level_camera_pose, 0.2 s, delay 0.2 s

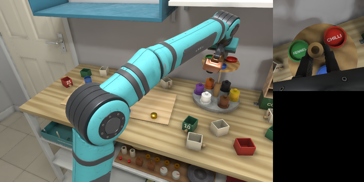R 372 384 818, 32 78 54, 86 0 -51, 23. Camera 641, -3 57 82, 100 6 0
R593596455532578554586500449023

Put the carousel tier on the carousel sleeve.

R595598454535577553584500445000
